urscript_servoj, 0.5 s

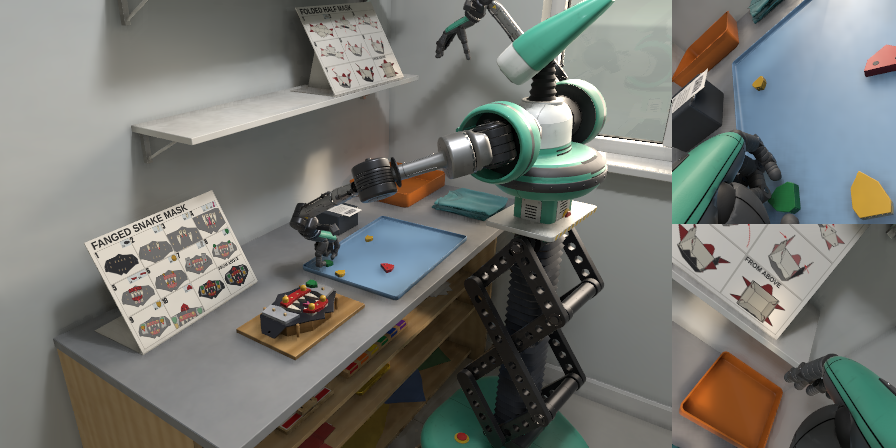R joints 106 53 -53 80 -104 104 -164, 509 -333 570, 0 0 -100, 99 10 0, 96, tips 15 -12 123, 21 106 124, 4 106 125, -13 107 122, -28 104 102. L joints 72 52 -105 59 141 -54 -98, 493 322 9, 0 -1 -100, -20 98 -1, 21, tips 17 -22 106, 17 -72 108, 6 -43 74, -10 -40 66, -21 -39 60. Torso joints 351. Base. Camera -637 1414 827, 65 -65 -40, -71 -70 -2
servoj([1.8436, 0.9244, -0.9189, 1.3888, -1.8159, 1.8147, -2.8647]) # right
rq_move(0) # right
set_thumb([0.015, -0.012, 0.123]) # right
set_index([0.021, 0.106, 0.124]) # right
set_middle([0.004, 0.106, 0.125]) # right
set_ring([-0.013, 0.107, 0.122]) # right
set_little([-0.028, 0.104, 0.102]) # right
servoj([1.2565, 0.9032, -1.8326, 1.0227, 2.4627, -0.9432, -1.7104]) # left
rq_move(200) # left
set_thumb([0.017, -0.022, 0.106]) # left
set_index([0.017, -0.072, 0.108]) # left
set_middle([0.006, -0.043, 0.074]) # left
set_ring([-0.010, -0.040, 0.066]) # left
set_little([-0.021, -0.039, 0.060]) # left
set_torso([0.351])
set_base([0.000, 0.000, 0.0000])

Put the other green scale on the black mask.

servoj([1.8440, 0.9226, -0.9196, 1.3871, -1.8167, 1.8146, -2.8649]) # right
servoj([1.2237, 0.8781, -1.8178, 0.9795, 2.4720, -0.9426, -1.7367]) # left
rq_move(198) # left
set_index([0.016, -0.072, 0.108]) # left
set_base([0.000, 0.000, 0.0001])
